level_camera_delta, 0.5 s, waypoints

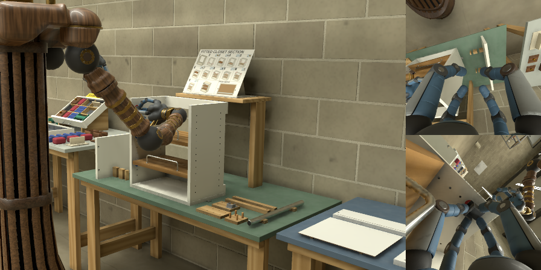R -329 290 2532, -76 -2 65, 1 -100 -1, 33, tips 0 -29 178, 30 0 178, 0 24 179, -19 -1 178. L -578 167 2620, 17 98 11, -96 14 24, 50, tips 0 35 178, 35 0 179, 0 -35 178, -35 0 178. Base. Camera 726, 0 16 99, 100 -2 0

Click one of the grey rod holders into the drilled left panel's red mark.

R494500506500500500485t500523487i466501480m504458468r529501480 L500500500500500500501t500500500i500500500m500500500r500501500 B500500500
